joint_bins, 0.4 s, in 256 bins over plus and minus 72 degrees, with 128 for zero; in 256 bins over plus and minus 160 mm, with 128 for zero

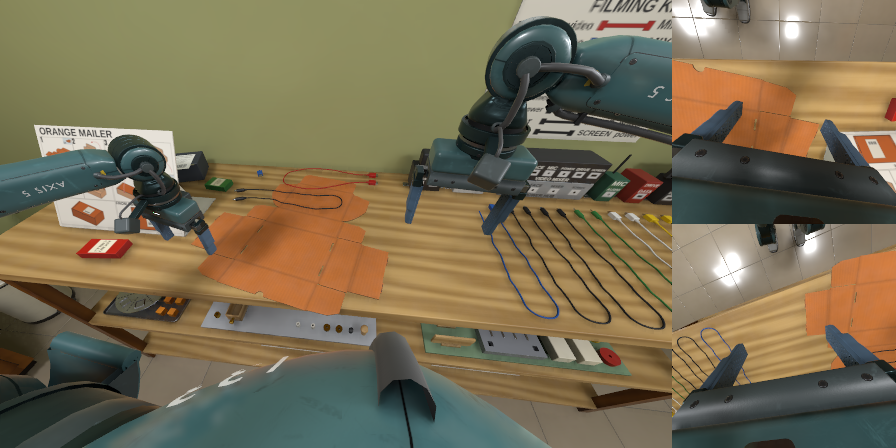R joints 107 34 -88 107 -73 97 -105, 404 -103 263, 0 0 -100, 0 100 0, 110. L joints 100 84 -105 113 -94 87 -157, 371 421 121, 0 6 -100, 10 99 6, 110. Torso joints 476. Base. Head 12 44. Camera 109 17 508, 70 15 -70, 21 -98 0

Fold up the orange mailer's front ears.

115 108 119 130 114 114 152 134 118 124 125 106 126 115 111 142 128 128 128 128 128 128
